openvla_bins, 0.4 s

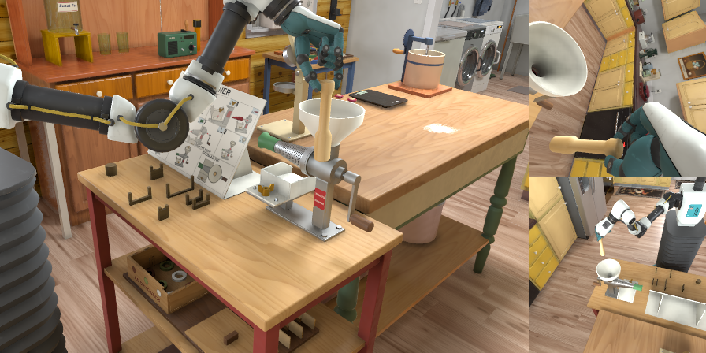R 111 -170 851, 19 98 -3, 92 -17 34, 12, tips 15 29 124, 15 67 125, 6 45 62, -11 43 56, -22 42 51. Base. Camera 620, 4 -90 -43

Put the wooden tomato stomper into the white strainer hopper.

144 69 141 128 93 109 0 128 128 128 128 128 128 128 128 128 128 128 128 128 128 128 128 128 128
